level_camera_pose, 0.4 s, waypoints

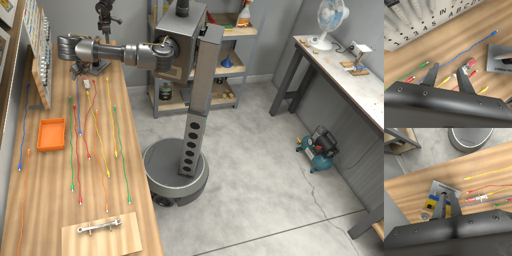R -401 978 1584, 0 100 0, 24 0 -97, 12. L -534 1076 1341, -41 88 22, 47 0 88, 43. Base. Camera 2050, 9 73 68, 99 -12 0
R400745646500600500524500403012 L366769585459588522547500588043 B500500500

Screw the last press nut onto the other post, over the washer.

R380740641500600500586500450008 L366769585459588523546498589043
